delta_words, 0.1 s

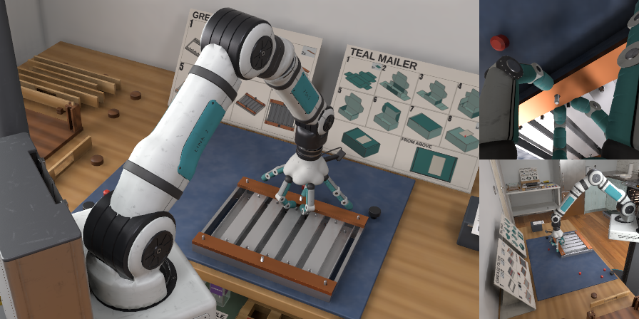R 189 999 1185, -2 100 -1, -42 -2 -91, 34, tips 0 -25 133, 111 -36 131, 13 21 132, -13 21 133, -111 -36 130. Base. Camera 1833, 2 59 81, 100 -4 0

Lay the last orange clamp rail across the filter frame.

R up 1 close 1t500499500i500499500m500501500r500501500l500500501 B500500500
